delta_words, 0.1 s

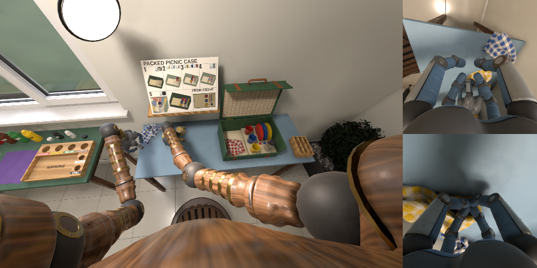R -231 993 541, -3 99 11, -90 2 -44, 2, tips 0 -10 173, 11 -2 172, -2 11 173, -9 0 172. L -450 849 448, 8 97 22, -88 -3 47, 35, tips 0 28 179, 27 0 178, 0 -27 179, -27 0 179. Base. Camera 1006, 0 84 54, 100 0 0

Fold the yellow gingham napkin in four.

R right 1 down 4 near 1 tipaway 0 close 2t500518487i471502477m502469475r528500478 L right 0 open 1i501500500m500500500r499500500 B500500500
